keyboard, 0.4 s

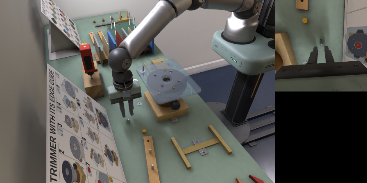R -67 606 573, 3 99 -10, -96 0 -30, 20. Base. Camera 641, -3 66 75, 100 5 0

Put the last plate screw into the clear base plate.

> a1 f21 s3 q1
